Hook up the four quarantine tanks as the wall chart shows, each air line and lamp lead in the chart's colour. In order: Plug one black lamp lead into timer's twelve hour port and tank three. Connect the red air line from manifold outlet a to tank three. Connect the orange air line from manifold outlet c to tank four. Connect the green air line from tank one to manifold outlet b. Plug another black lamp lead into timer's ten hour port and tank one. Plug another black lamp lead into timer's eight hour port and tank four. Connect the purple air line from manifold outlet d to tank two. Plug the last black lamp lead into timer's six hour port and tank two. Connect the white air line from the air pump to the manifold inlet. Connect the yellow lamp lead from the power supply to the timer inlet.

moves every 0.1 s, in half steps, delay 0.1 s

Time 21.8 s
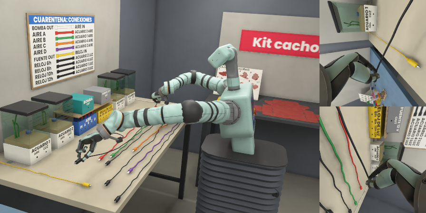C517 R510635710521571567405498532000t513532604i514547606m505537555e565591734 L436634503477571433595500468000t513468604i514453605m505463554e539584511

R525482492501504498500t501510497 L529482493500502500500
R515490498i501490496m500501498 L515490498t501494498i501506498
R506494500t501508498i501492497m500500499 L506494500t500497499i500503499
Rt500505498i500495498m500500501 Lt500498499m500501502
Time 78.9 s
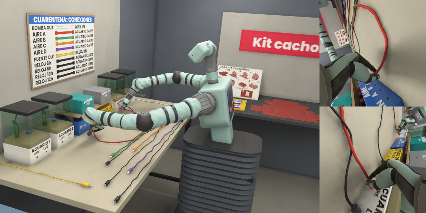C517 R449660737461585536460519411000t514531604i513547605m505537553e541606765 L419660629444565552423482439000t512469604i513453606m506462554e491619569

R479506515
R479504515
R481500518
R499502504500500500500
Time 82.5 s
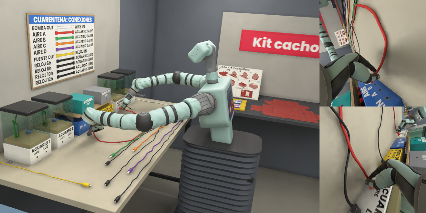C517 R449660737459584535460518410000t516531604i514547605m505537554e542606766 L419661630444565552423483439000t512469604i513453606m506462554e491619569

R499488510495500511500t497493500i499507500m500499504
R500482506494498513500t497493501i498508501m500500503
R503480503494496513500m500500502
R506478502494496515500t499499500i499502500m500500502
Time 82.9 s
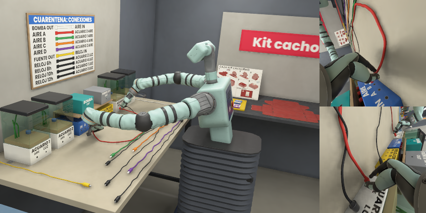C517 R448659738453582533460513409007t513525604i513553605m505537558e544606768 L418661630445565552423483439000t512469604i513453606m506462554e491619569

R506476502494496515500i500499500m500500502
R504478501494496515500i500499500m500500502
R504482501493496512500
R501486502495496511500
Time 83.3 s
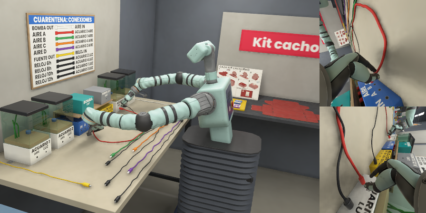C517 R448654738443577527462504408009t512524604i513555605m505537561e549608772 L419661630444565552423483439000t512469604i513453606m506462554e491619568

R502488501496498507500m500500501
R504492499
R502494499499500502500
hold
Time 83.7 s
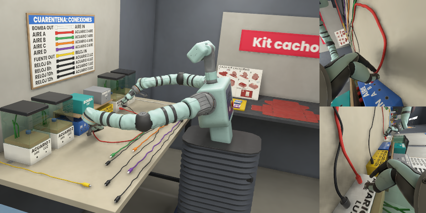C517 R448652738439576524463500407009t512524604i513554605m505537562e550609773 L419661630444565552423483439000t512469604i513453606m506462554e491619568

hold
hold
hold
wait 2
R504496499
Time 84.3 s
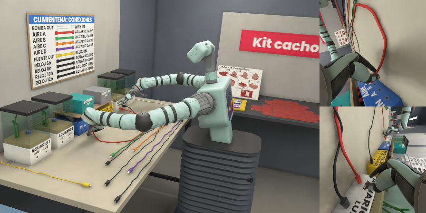C517 R448652738439575524463500407009t512524604i513554605m505537562e550609773 L419661630444565552423483439000t512469604i513453606m506462554e491619568

hold
hold
R506504500
R509512498
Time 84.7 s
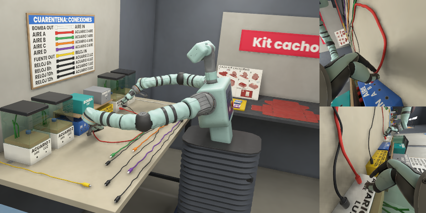C517 R448653738439575524463500407009t512524604i513554605m505537562e550609773 L419661630444565552423483439000t512469604i513453606m506462554e491619568

R509520496
R509526496500498500500
R509524498
R507518498
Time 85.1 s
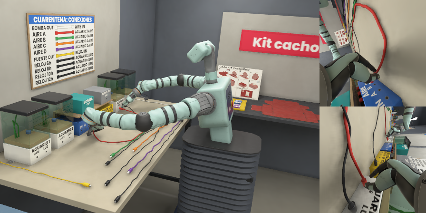C517 R449658738439575524464500407009t512524604i513554605m505537562e551612773 L419661630444565552423483439000t512469604i513453606m506462554e491619568

R507516498
R504512499
R502506499
R502502499
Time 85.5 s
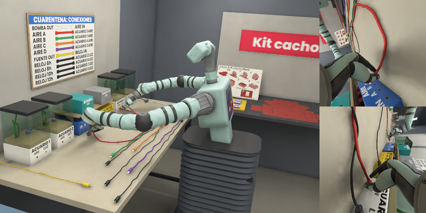C517 R450661737439575523464500407009t512524604i513554605m505537562e551614773 L419661630444565552423483439000t512469604i513453606m506462554e491619568

hold
hold
Rt500502500i500497500
Rt501503499i501496499
Rt500502500i500498500
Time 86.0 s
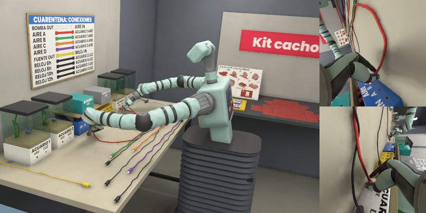C517 R450662737439575523464500407007t512526604i513552605m505537562e551614773 L419661630444565552423483439000t512469604i513453606m506462554e491619568

Rt500502499i500497499
Rt501506499i501494499m500500498
Rt500503500i500496500m500500501
Rt500502501i500498501m500500501
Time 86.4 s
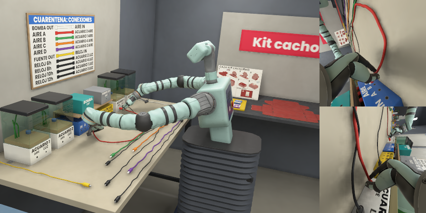C517 R450662737439575523464500407001t513529604i514548605m505537561e551614773 L419661630444565552423483439000t512469604i513453606m506462554e491619568

Rt500498500i500501500
Rt500502499i500497498m500500499
Ri500498499m500500497
Rt500504499i500497499
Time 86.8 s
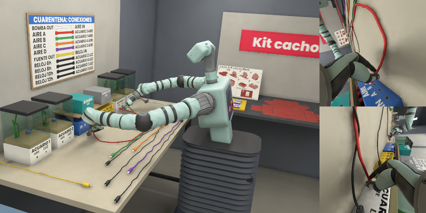C517 R450662737439576523464500407001t513529604i514547604m505537561e551614773 L419661630444565552423483439000t512469604i513453606m506462554e491619568

Rm500500497
Rm500500497
Ri500497499
Rt500504499m500500497
hold
R502494499i500496499
R502492499m500500499
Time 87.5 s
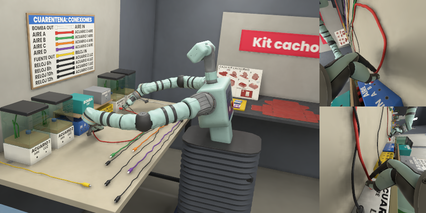C517 R450662737439576523464500407000t513530604i514547605m506537556e551614773 L419661630444565552423483439000t512469604i513453606m506462554e491619568

R502492501i501496499
R502492501t501505499m500500499
Ri501496499m500500499
Rt500506498i500494498
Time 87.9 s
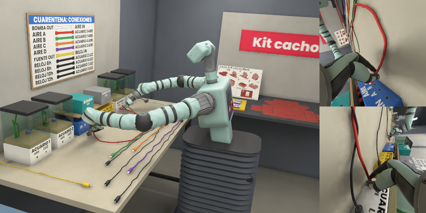C517 R450661737439576523464500407000t513530604i514547605m506537555e551613773 L419661630444565552423483439000t512469604i513453606m506462554e491619568

Rt500507498i501494498m500500498
Ri501493498
Rt501510497i502491497
R498496499t501513496i502488495
R493496502t501514495i502487494
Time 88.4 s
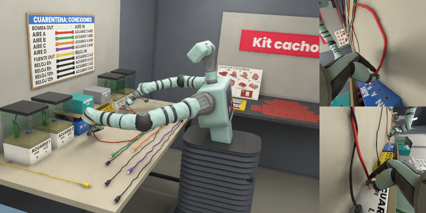C517 R450661737439576523464500407000t514530604i515546605m506537553e551613773 L419661630444565552423482439000t512469604i513453606m506462554e491619568

R493496504m500501500
R490496506e488498491
R488498507
R485498508i501488495
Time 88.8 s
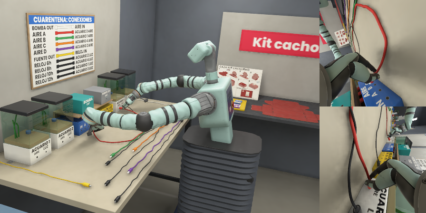C517 R449660737439576523465500407000t515530604i515545604m506538553e550613772 L419660630444565552423482439000t512469604i513453606m506462554e491619569

R483500510
R482500512
R482502514
R479506515
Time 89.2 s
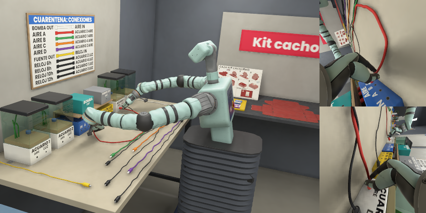C517 R449660737439576523465500406000t516529604i514544604m506538553e549613771 L419660629444565552423482439000t512469604i513453606m506462554e491619569

R497502503500500500500
hold
hold
hold
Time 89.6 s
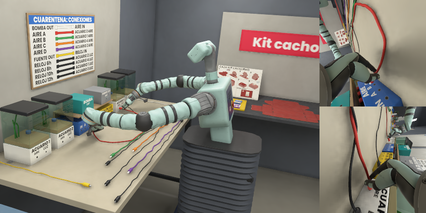C517 R449661737439576522465500406000t516529604i514544604m506538553e550613772 L418661630445565552423483439000t512469604i513453606m506462554e491619569

hold
hold
hold
R495498505500502500500
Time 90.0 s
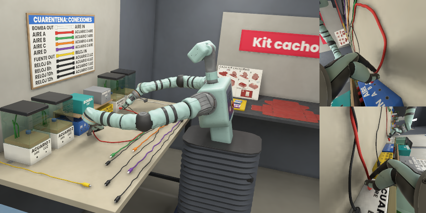C517 R449661737439576522465500406000t516529604i514544604m506538553e550613772 L419661630444565552423482439000t512469604i513453606m506462554e491619569

R494498507501504502500
R494498509
R492498508
R489498510500502500500
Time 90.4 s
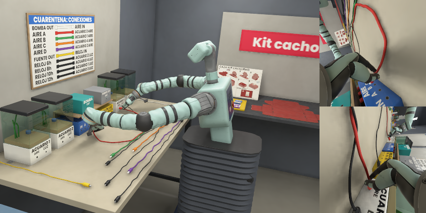C517 R449661737439576524464500407000t516529604i514544604m506538553e550613772 L419661629444565552423482439000t512469604i513453606m506462554e491619569

hold
hold
hold
hold
hold
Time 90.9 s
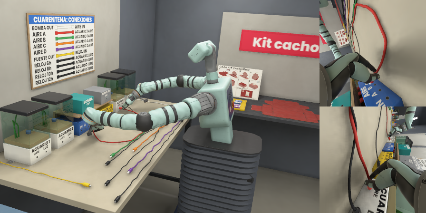C517 R449661737439576524464500407000t516529604i514544604m506538553e549613772 L419661630444565552423482439000t512469604i513453606m506462554e491619569

R489498511
hold
hold
hold
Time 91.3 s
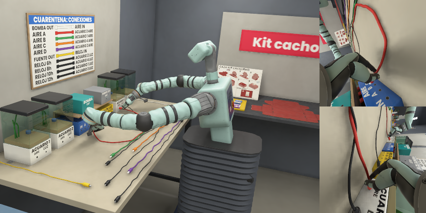C517 R449661737439576523464500407000t516529604i514544604m506538553e549613772 L419661629444565552423482439000t512469604i513453606m506462554e491619569

hold
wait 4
R487500511
R487502511
R487502511
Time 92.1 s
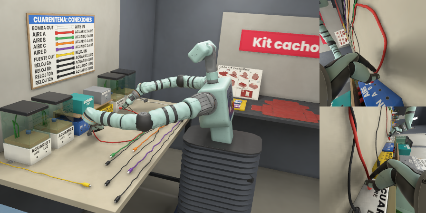C517 R448661737439576523464500407000t516529604i514544604m506538553e549613772 L419660629444565552423482439000t512469604i513453606m506462554e491619569

R485504510
hold
hold
R487502511
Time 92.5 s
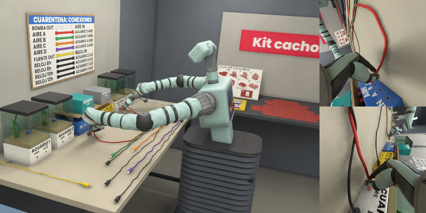C517 R448661736439576524464500407000t517529604i514543603m506538553e549613771 L419661630444565552423482439000t512469604i513453606m506462554e491619569

hold
R485500508
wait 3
R493500511t499525489i504482491
R499500510t502537478i507472480m500499501
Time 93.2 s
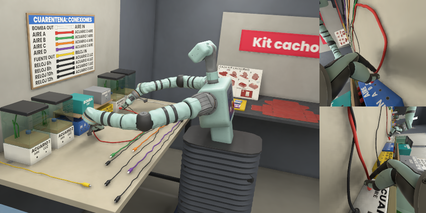C517 R448661736439576524464500407000t517528604i514543603m506538553e549613771 L419661630444565552423482439000t512469604i513453606m506462554e491619569

R504502509499498502500t502539476i507469477
R508502508m499500500
R509498506t500528485i505478486m500500501
R506496502500500500500t497510496i501493497m500500503
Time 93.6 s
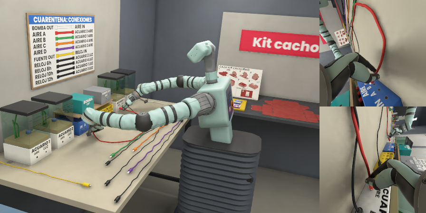C517 R449662737439576523465499406000t517534603i515542603m505538554e550613772 L418661630444565552423483439000t512469604i513453606m506462554e491619569

Rt496497501i499505502m500499507
Rt495496502i498507503
Rt495496502i499508503m500500504
Rt496497501i499507502m500500502
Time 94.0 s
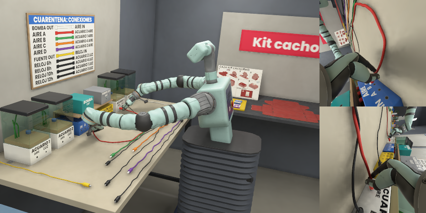C517 R449662737439576523465499406000t515531604i514547605m505537560e550613773 L419661630444565552423482439000t512469604i513453606m506462554e491619568

Rt496498500i500502500m500500502
Rt495498500i500499499
Rt495492500i499504499
R504496499t495487500i499508500
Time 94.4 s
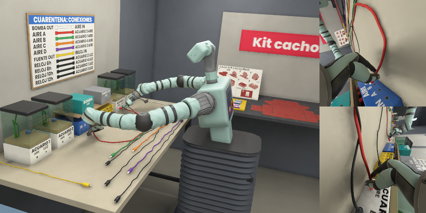C517 R449662737439576523465499406002t514529605i513550605m505537562e551613773 L419661630444565552423483439000t512469604i513453606m506462554e491619568

R506496500t495487499
R506498500t497490499
R507496498t501500500
R505492497t503504500
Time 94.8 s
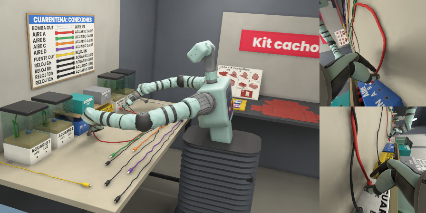C517 R450662737439576523465499407019t509516604i512558606m505537562e551613773 L419661630444565552423483439000t512469604i513453606m506462554e491619568

R502486499
R502482501t502503500
R501476502
R499470502502502501500
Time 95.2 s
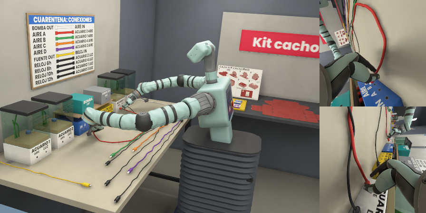C517 R450659737439576523465500407015t512520604i512558606m505537562e551611773 L419661630444565552423483439000t512469604i513453606m506462554e491619568

R497468503
R495472505
R495478505
R497484503
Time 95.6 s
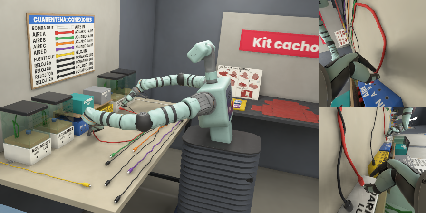C517 R448653738439576524464500407014t512521604i512558606m505537562e550609773 L419661630444565552423483439000t512469604i513453606m506462554e491619568

hold
hold
hold
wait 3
R500504500499500502500
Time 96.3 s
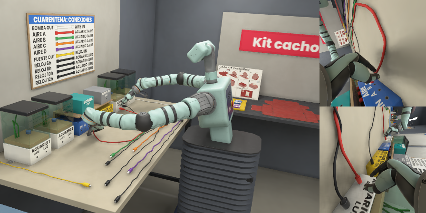C517 R448652738439576524464500407014t512521604i512558606m505537562e550609773 L419661630444565552423483439000t512469604i513453606m506462554e491619568

R498512501
R498518501
R498522501500498500500
R498522501
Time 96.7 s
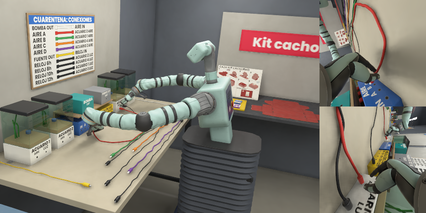C517 R447656738438575524464500407014t512521604i512558606m505537562e549612772 L419661630444565552423483439000t512469604i513453606m506462554e491619568

R498518499
R500514500
R502510501500498500500
R504506501
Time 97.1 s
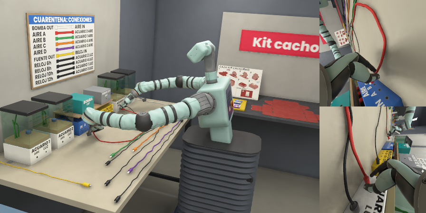C517 R446660739438575523465500406014t512521604i512558606m505537562e549615771 L419661630444565552423483439000t512469604i513453606m506462554e491619568

R504502501
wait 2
Rt500501500i500499499
hold
Rt500504500i500494500
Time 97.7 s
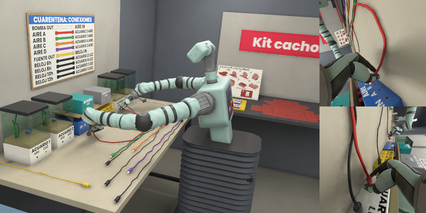C517 R446662739438575523465500406013t512521604i513557605m505537562e549615771 L419661630444565552423483439000t512469604i513453606m506462554e491619568

Rt500504500i500496500
Rt500504500i500496500
Rt500504500i501495500
Rt500499500
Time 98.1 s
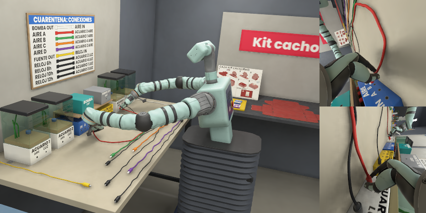C517 R446662739438575523465500406007t513525604i513552605m505537562e549615771 L419661630444565552423483439000t512469604i513453606m506462554e491619568

Ri500495500
Rt500504499i500496499
Rt501516496i502487495m500500498
Rt503525491i504479489m500500497
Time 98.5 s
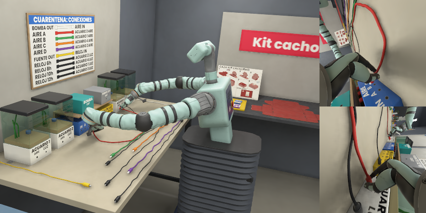C517 R446662739438575523465500406005t512525604i513548605m505537562e549615771 L419661630444565552423483439000t512469604i513453606m506462554e491619568

Rt503527489i505476487
Rm500500497
hold
Rm500500497
R502496499
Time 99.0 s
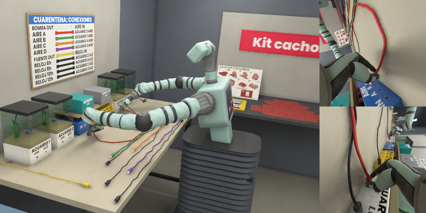C517 R446662739438575523465500406003t512527604i514547605m505537557e549615771 L419661630444565552423483439000t512469604i513453606m506462554e491619568

hold
Rm500500498
hold
hold
R501496498t504526489m500500498
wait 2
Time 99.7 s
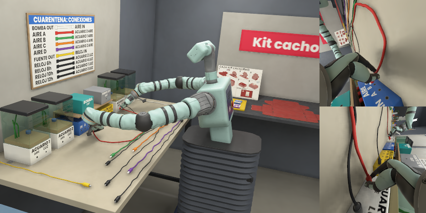C517 R446661739438575523465500406003t513527604i514547605m506537554e549615771 L419661630444565552423482439000t512469604i513453606m506462554e491619568

hold
R502496499499500498500
R502494501498500493500
R500492500496500491500
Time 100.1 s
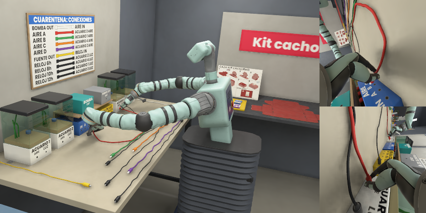C517 R446661739440577522465500406003t513527604i514547605m506537554e548615770 L419661630444565552423483439000t512469604i513453606m506462554e491619568

R501492498497500489500
R500494500496500491500
R499496502
R498496501
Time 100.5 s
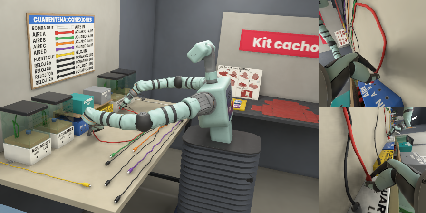C517 R445661739445581520465500406003t514527604i514547605m506537554e546614769 L419661630444565552423482439000t512469604i513453606m506462554e491619568

R495496503
R493498504
R493498504t500527488i505477488m500501499
R492498506
